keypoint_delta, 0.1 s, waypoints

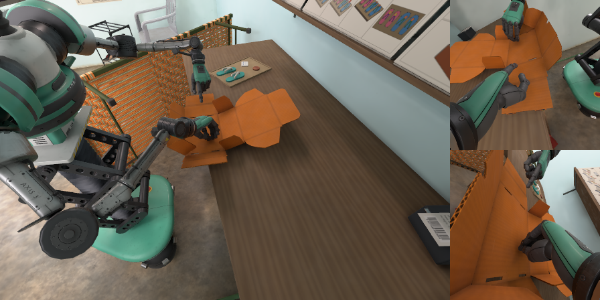R -85 551 552, 41 91 6, 20 -16 97, 0, tips 12 48 121, 21 45 123, 3 50 125, -12 51 122, -28 53 109. L -160 547 849, -22 97 -9, -40 -1 92, 0, tips 39 -84 86, 27 -144 97, 5 -40 64, -10 -37 59, -21 -38 54. Base. Camera 1369, -3 75 66, 100 4 0

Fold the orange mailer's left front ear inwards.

R503513498496501499496501499t509530480i499484491m502490494r500500500l501500500 L481500505497499516496501516t501500500i500500501m500500500r500500500l501500501 B500500500
